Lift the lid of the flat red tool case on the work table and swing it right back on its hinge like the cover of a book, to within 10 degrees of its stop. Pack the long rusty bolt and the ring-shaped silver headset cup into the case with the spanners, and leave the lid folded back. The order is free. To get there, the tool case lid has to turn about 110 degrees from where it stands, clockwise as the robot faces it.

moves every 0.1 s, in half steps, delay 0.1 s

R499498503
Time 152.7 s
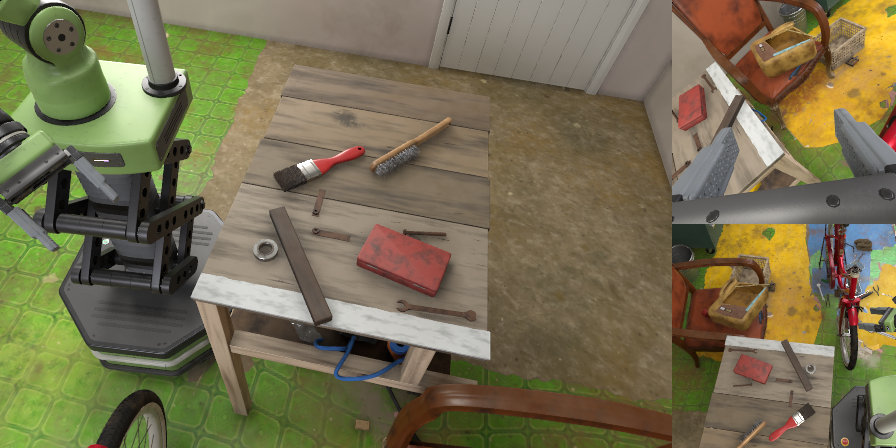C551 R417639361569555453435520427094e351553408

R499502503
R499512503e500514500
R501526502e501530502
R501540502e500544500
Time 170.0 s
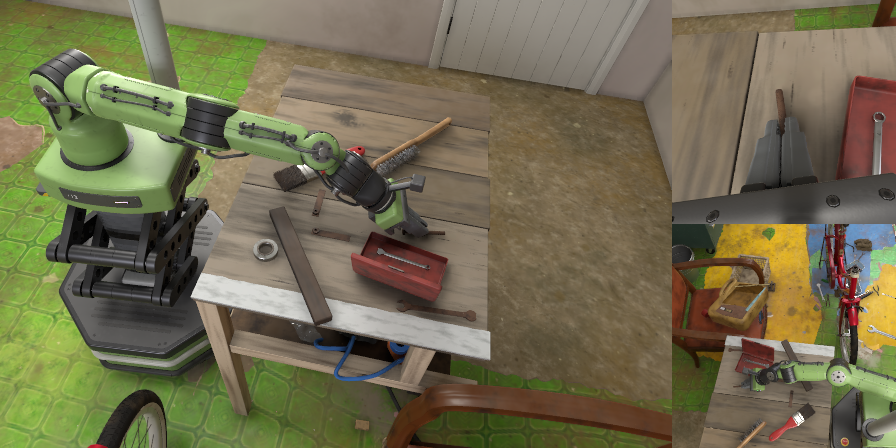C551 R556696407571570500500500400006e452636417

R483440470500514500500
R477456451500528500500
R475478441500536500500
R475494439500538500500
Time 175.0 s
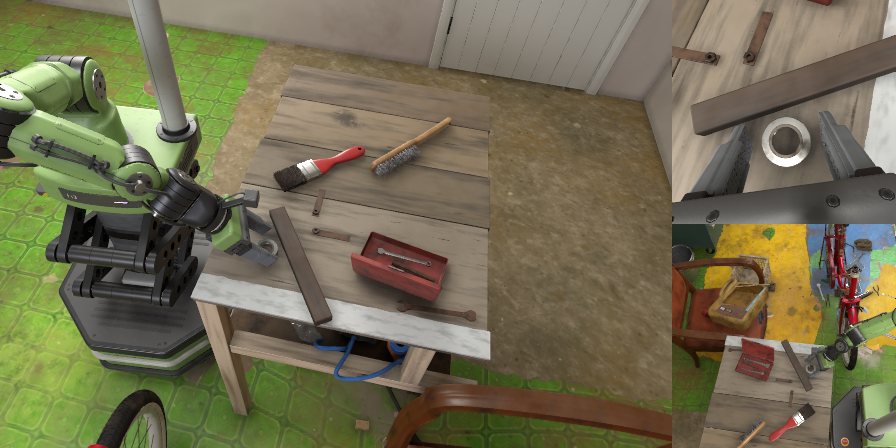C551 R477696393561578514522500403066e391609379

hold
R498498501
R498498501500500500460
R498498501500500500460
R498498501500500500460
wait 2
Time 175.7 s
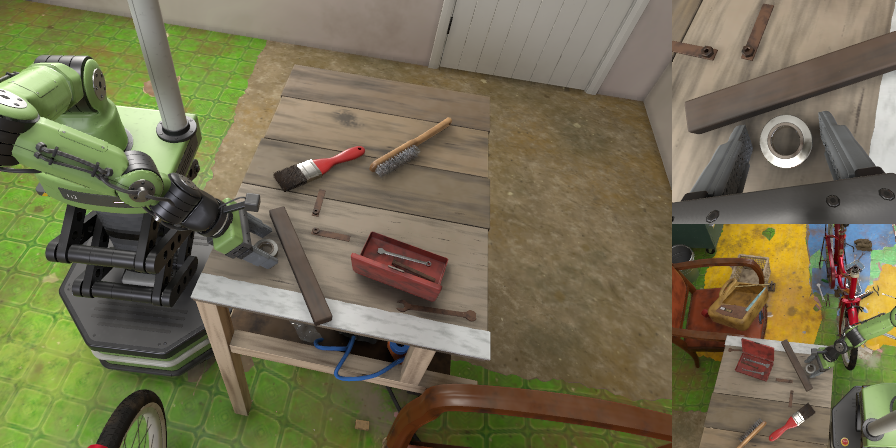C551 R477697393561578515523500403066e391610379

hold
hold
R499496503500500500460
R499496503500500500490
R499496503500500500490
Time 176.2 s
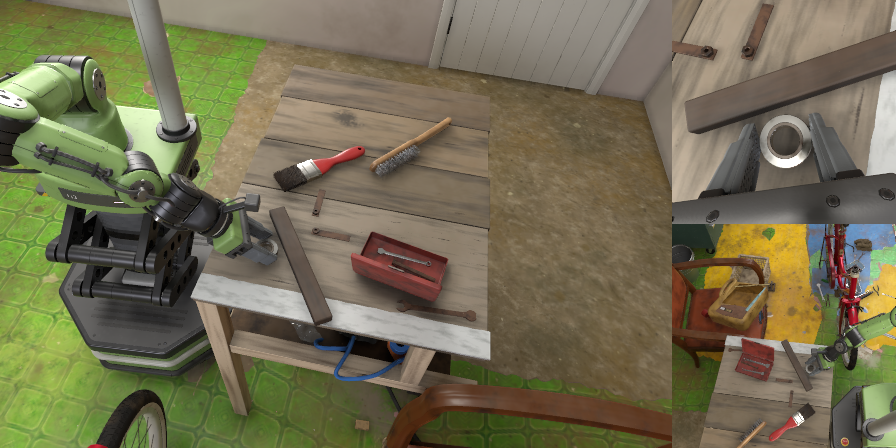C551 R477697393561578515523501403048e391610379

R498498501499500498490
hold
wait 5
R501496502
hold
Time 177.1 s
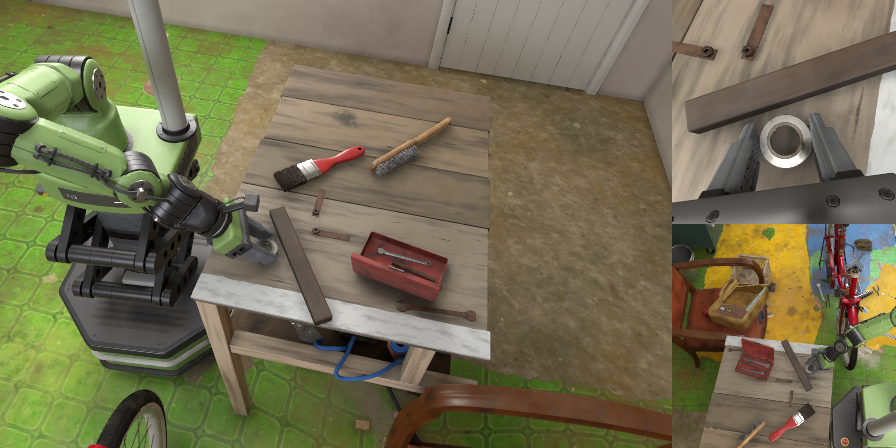C551 R477697393562577515523500403048e391610379

R501498504
hold
hold
hold
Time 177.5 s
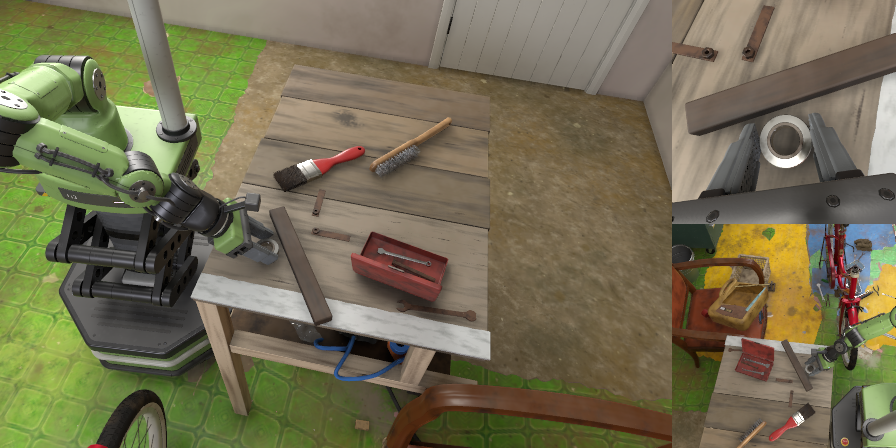C551 R477697393562577515523500403048e391610379

R500470500
R506444500500502500500
R532434500500512500500
R559442499500522500500
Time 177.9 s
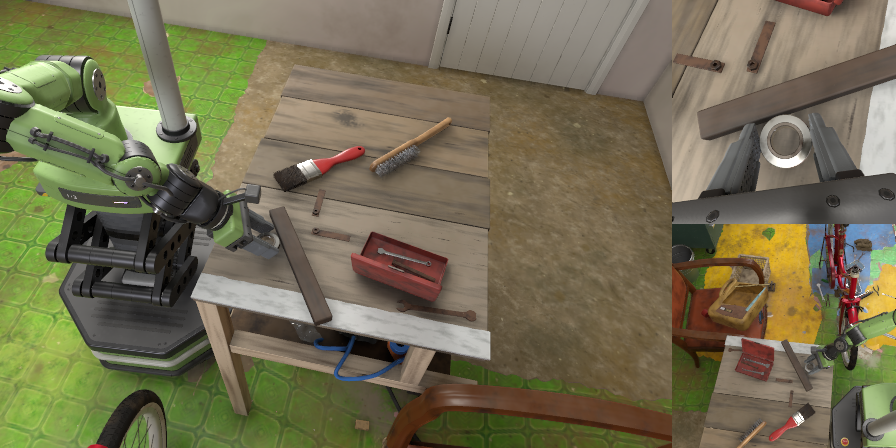C551 R482686393562577511517501401048e392604382

R583466497500530500500
R593490494498536501500
R597502492498538501500
R595502495498538501500
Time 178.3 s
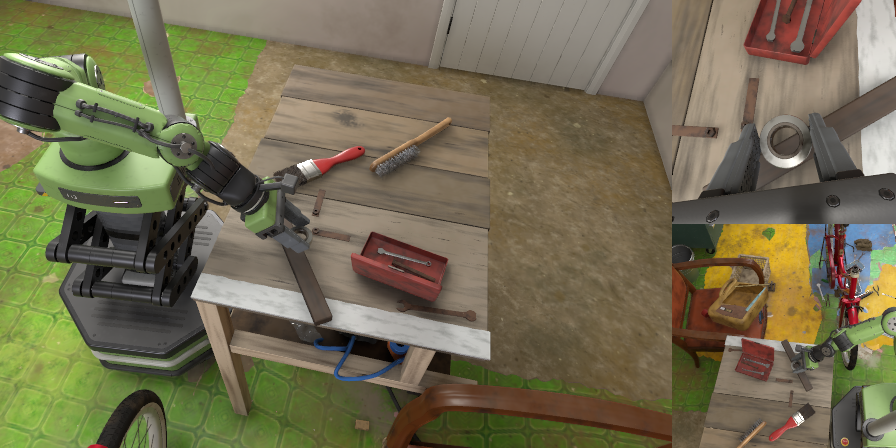C551 R502684391562578495492501400048e409603389

R595504495499538498500
R595504493499538498500
R592504492498538501500
R589502495498536501500
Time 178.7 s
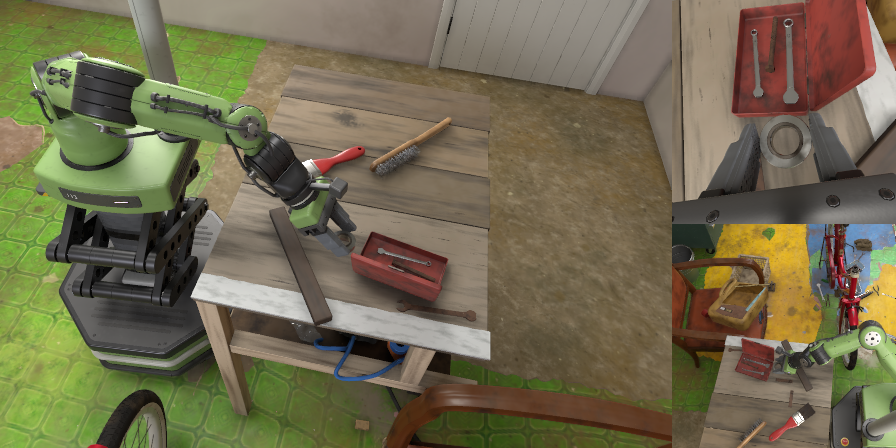C551 R520686389559578481468501405048e430610399

R571502497497530499500
R549502496497522499500
R525500498
hold
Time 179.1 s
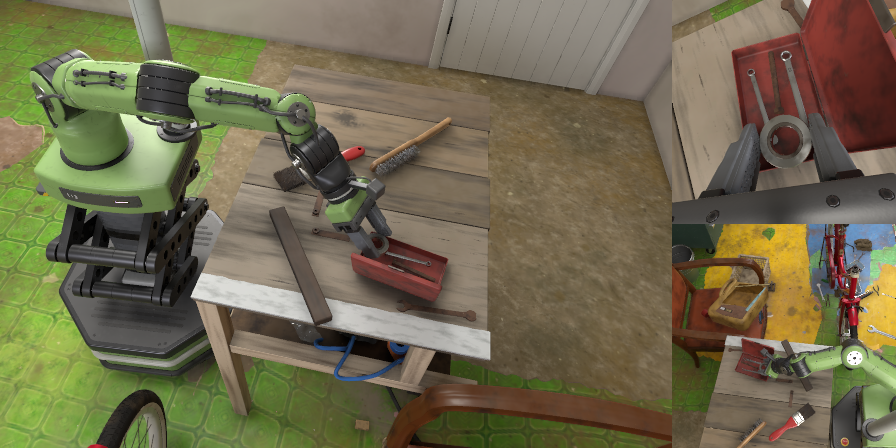C551 R532686389555578471453500412048e442616409

hold
hold
R502516499500502500500
R505536496
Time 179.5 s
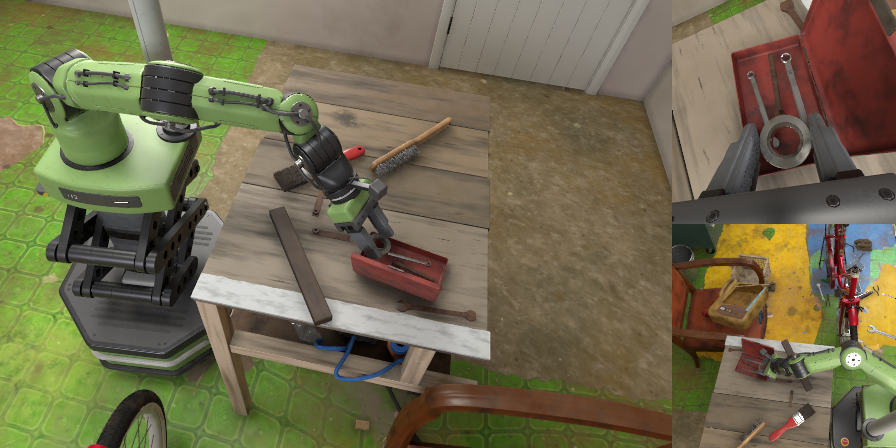C551 R532689389555578470452500412048e443617409

R506538498
R500526500499500498510
R498512501
hold
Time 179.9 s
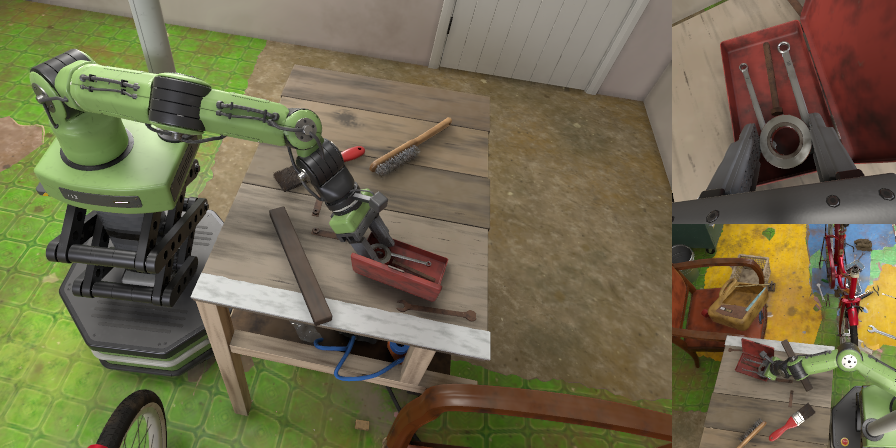C551 R533694388556577470452500412055e444622408

R498498501
hold
hold
R491478505
R482456510
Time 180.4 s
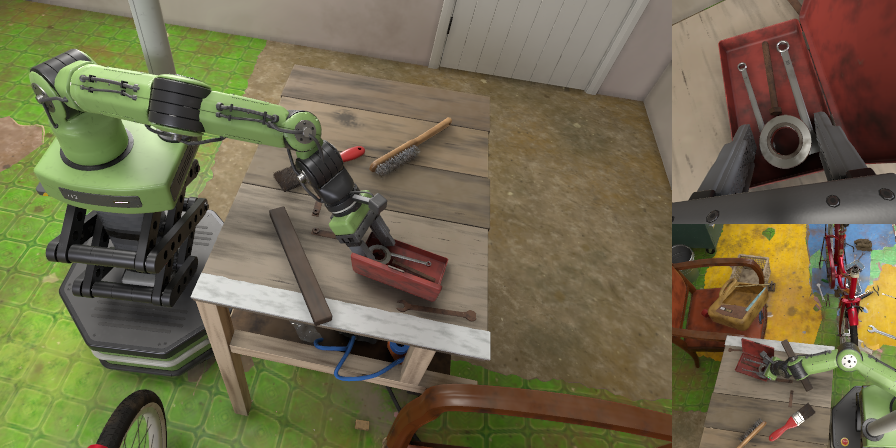C551 R533694388556578470452500412058e444621408

R470436517
R457428523
R448428526
R445436530
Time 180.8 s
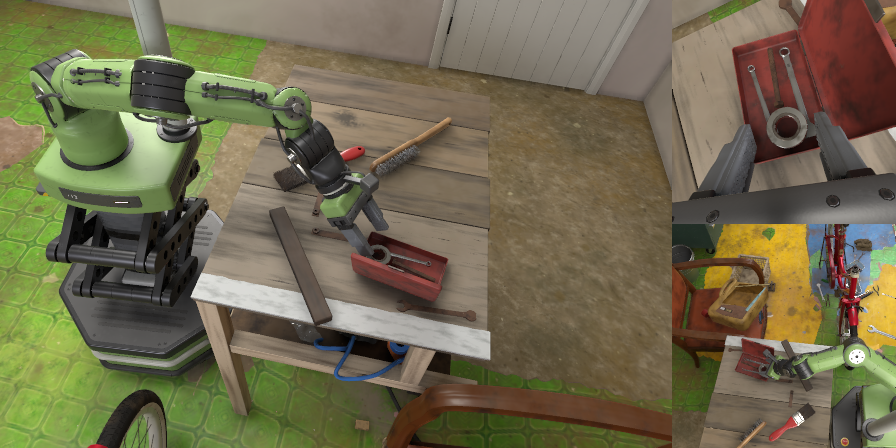C551 R524679392556577470452500412058e436608407

R454450526
R469466519
R484482510501500502500
R493492504
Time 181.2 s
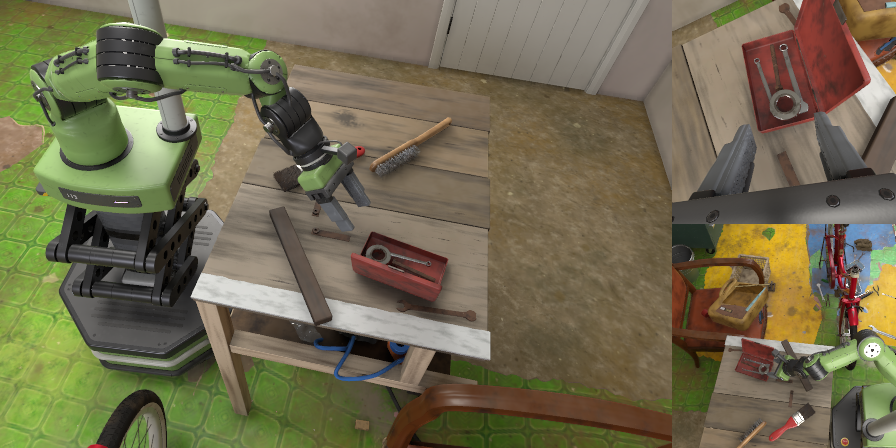C551 R518672396556577470452500412058e430600407

hold
hold
hold
hold
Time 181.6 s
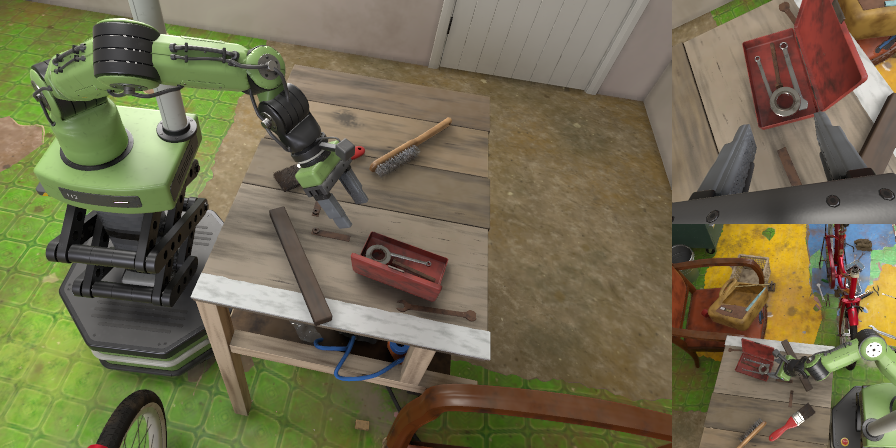C551 R517672396556578470452500412058e430600407

hold
hold
hold
hold
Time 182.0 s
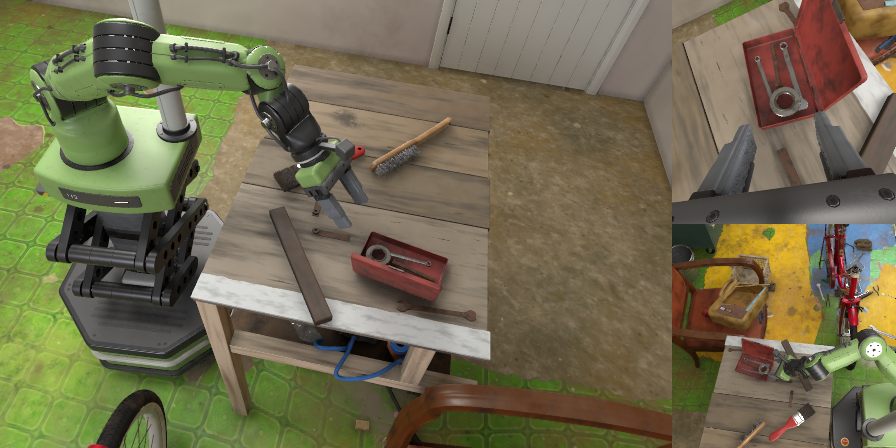C551 R517672396556578470452500412058e430600407

done
